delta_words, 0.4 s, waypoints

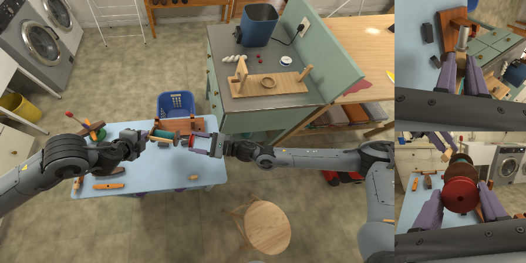R -17 573 230, -98 4 20, 19 -23 96, 55. L -205 543 239, 15 76 63, 13 -65 75, 17. Base. Camera 1565, 0 90 43, 100 0 0

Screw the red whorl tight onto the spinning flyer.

R left 8 down 1 away 2 tipaway 0 close 6 L up 1 away 1 tipaway 0 close 17 B500500500
